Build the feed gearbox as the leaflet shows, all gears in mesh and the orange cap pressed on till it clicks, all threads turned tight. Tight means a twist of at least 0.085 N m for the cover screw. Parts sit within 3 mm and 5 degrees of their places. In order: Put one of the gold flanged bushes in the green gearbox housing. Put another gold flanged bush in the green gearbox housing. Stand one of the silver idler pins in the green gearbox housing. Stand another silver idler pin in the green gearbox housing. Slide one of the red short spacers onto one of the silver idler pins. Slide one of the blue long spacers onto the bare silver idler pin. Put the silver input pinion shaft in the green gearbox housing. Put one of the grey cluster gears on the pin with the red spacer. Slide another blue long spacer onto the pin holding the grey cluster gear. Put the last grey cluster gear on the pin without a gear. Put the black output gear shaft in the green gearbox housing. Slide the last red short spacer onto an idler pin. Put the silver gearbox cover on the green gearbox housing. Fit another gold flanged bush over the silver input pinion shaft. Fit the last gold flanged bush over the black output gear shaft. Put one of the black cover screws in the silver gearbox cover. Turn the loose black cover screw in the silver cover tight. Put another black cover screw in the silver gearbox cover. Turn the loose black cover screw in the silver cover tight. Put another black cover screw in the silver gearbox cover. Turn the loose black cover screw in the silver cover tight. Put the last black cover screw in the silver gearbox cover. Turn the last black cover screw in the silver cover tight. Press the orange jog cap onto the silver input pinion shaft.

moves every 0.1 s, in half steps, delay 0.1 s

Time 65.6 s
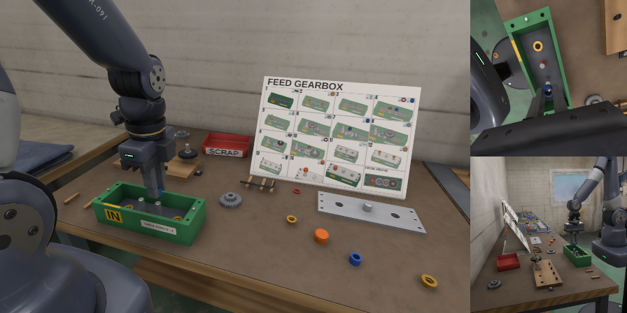C529 R462578351500600500527500596018e447449305

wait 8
R500500500
hold
hold
hold
hold
hold
R499512498
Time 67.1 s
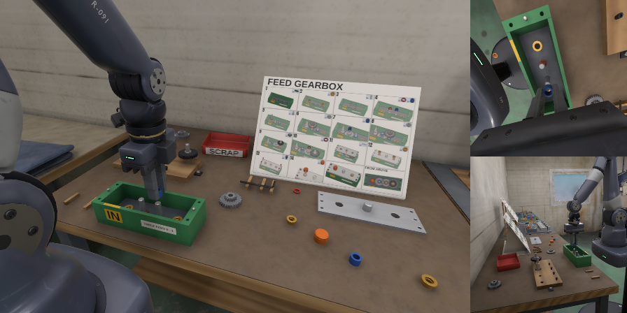C529 R462579351500600500527500596018e447450306

R497524499
R497524499
R500518500
R500518500
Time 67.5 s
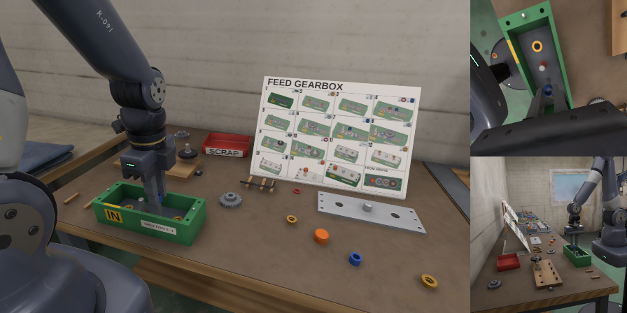C529 R461583351500600500527500596018e448451310

R500524500
R501532497
R501534497
R500532500
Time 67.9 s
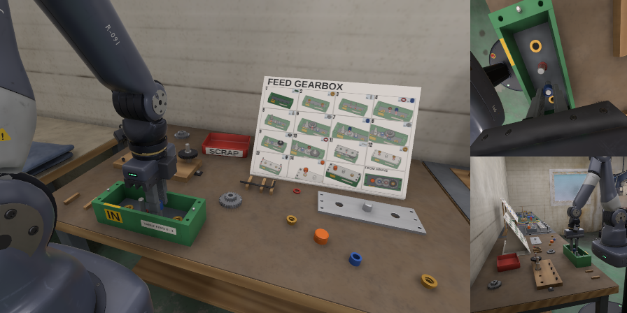C529 R461588351500600500527500596018e451453317

R500528500
R502516499
R502504499
hold
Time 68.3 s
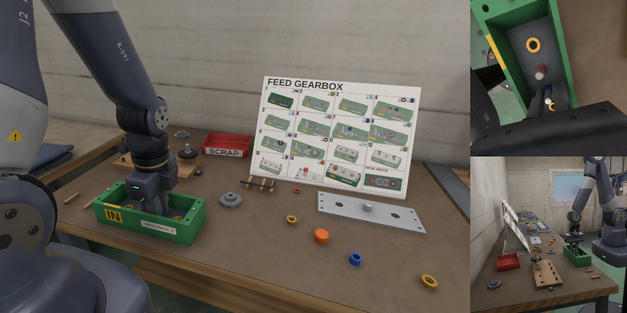C529 R461594351500600500527500596018e453455323

hold
R500502500500500500510
hold
hold
hold
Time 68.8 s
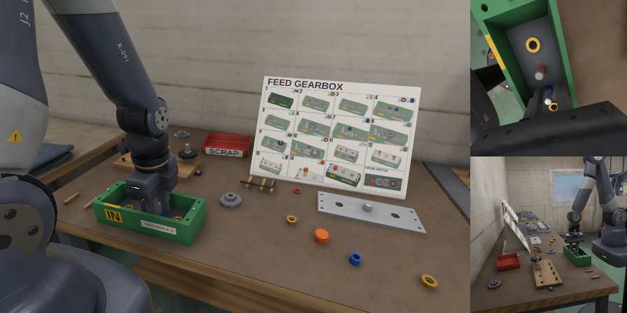C529 R461594351500600500527500596028e453456324

hold
hold
R501470497
R501438497
R499416498
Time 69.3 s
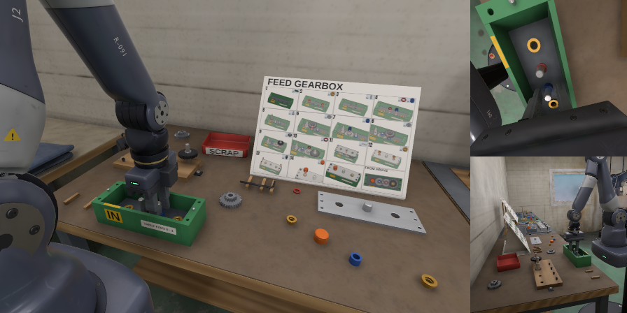C529 R461590351500600500527500596028e452454321

R499408503
R495414521
R493426545500500500504
R490446570
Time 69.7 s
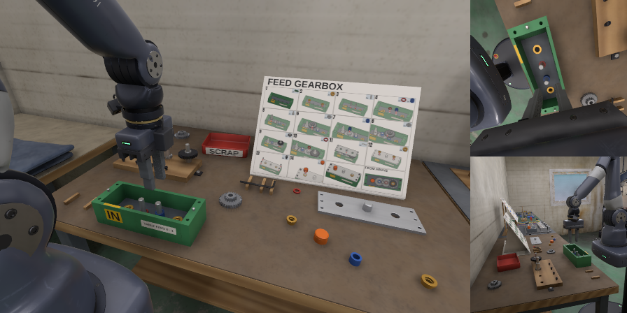C529 R460571354500600500527500596029e445449301

R485462587
R482476596
R482486596
R483492598
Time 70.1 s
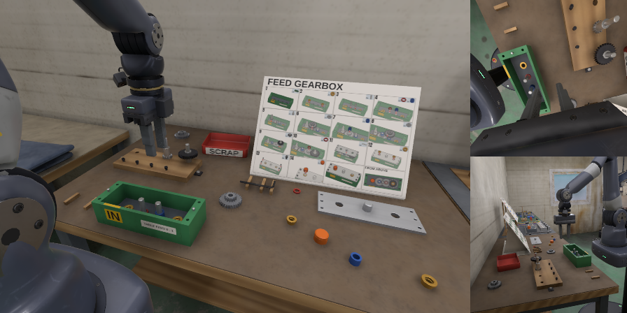C529 R457563374500600500527500596032e445450307

R481496599
R483504598
R483510598
R482516596
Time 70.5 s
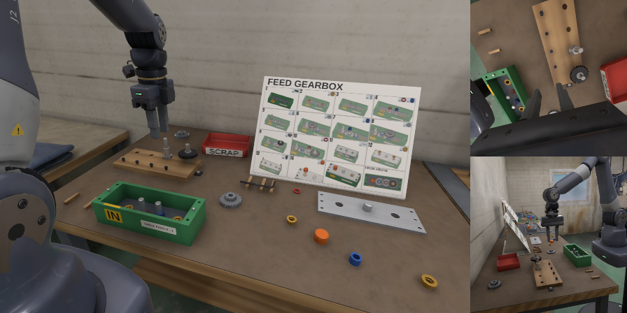C529 R452563395500600500527500596032e445455324

R483522592
R486526578
R490528559
R494526536
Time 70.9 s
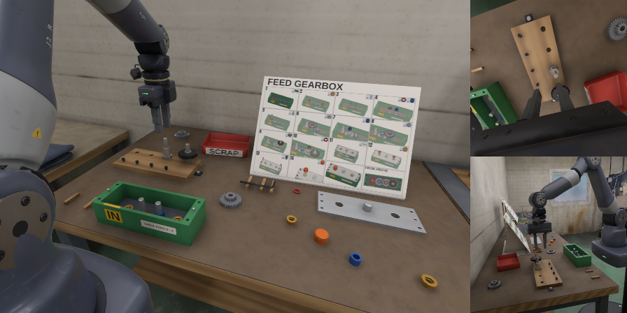C529 R449569414500600499527500596032e445464341

R497522516
R500516504
R501510502
hold
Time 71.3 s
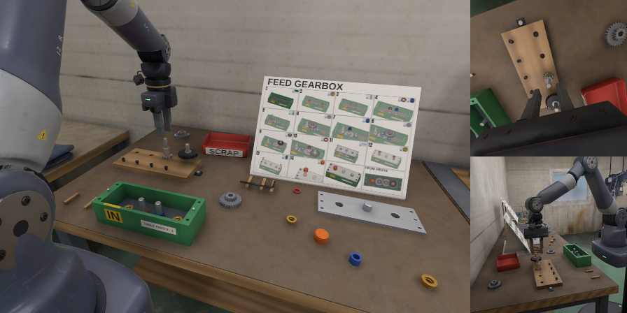C529 R448573418500600500527500596032e445468347

hold
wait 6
R500498496
hold
hold
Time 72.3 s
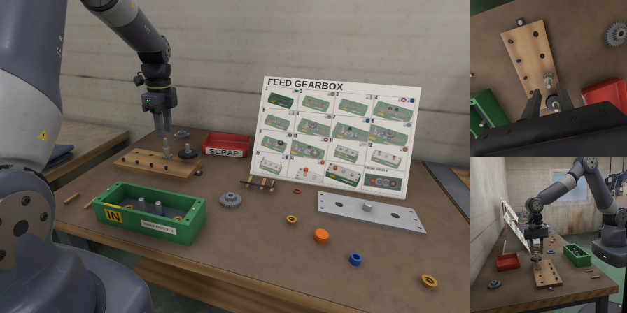C529 R448574418500600500527500596032e445468347

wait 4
R501516497
R501534497
R501540497
R500534500
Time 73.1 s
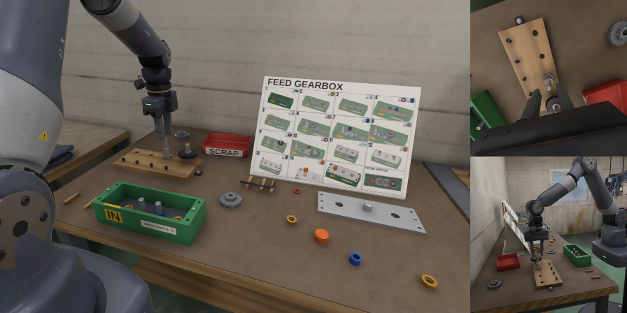C529 R448577418500600500527500596032e445470348

R499520498
hold
R501498497
R501498497500500500468
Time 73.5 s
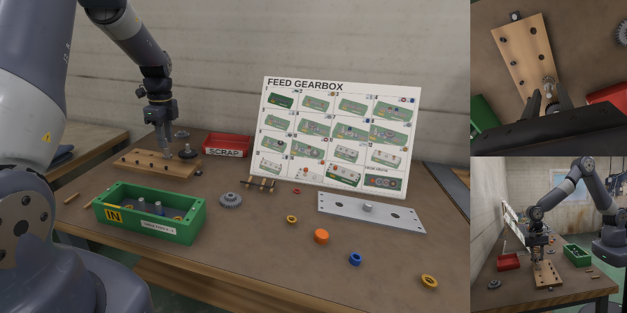C529 R448582418500600500527500596032e445472351

hold
hold
hold
hold
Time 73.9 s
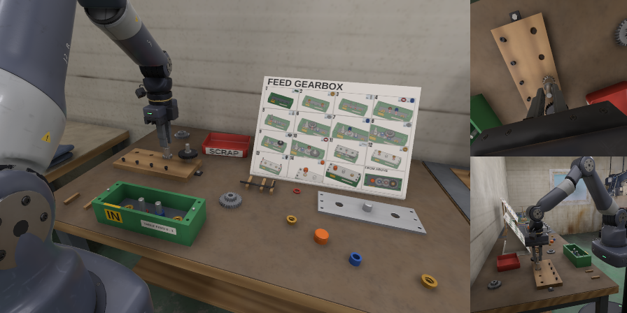C529 R448582418500600500527500596013e445472351

hold
hold
hold
R501470497
R500440494
